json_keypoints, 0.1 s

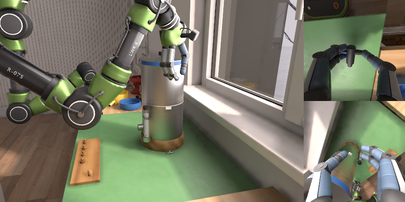R 663 -189 330, 16 7 -98, -77 -61 -17, 32, tips 0 -25 145, 12 24 146, -12 24 147. L 361 312 49, 1 -4 -100, 15 99 -4, 34, tips 0 26 145, 12 -25 146, -12 -25 146. Base. Camera 450 -850 452, 18 94 -29, 98 -19 -1
{"right": {"points": [643.2, -196.8, 448.4, 683.1, -172.6, 334.8, 642.7, -204.5, 325.9], "thumb": [0.0, -25.1, 145.0], "index": [11.5, 24.5, 146.5], "middle": [-11.5, 23.9, 146.6]}, "left": {"points": [359.1, 316.4, 168.6, 364.6, 338.3, 47.7, 356.5, 285.3, 49.6], "thumb": [0.0, 25.8, 144.6], "index": [11.5, -24.7, 146.2], "middle": [-11.5, -24.9, 146.2]}, "base": [0.0, 0.0, 0.000]}

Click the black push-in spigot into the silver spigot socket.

{"right": {"points": [643.1, -196.9, 448.4, 683.1, -172.6, 334.9, 642.6, -204.6, 325.8], "thumb": [0.0, -24.6, 145.0], "index": [11.5, 24.6, 146.4], "middle": [-11.5, 23.5, 146.6]}, "left": {"points": [376.2, 288.7, 172.1, 388.3, 272.2, 52.3, 381.1, 235.7, 62.8], "thumb": [0.0, 10.7, 140.4], "index": [11.5, -12.8, 143.0], "middle": [-11.5, -13.0, 142.9]}, "base": [0.0, 0.1, 0.000]}
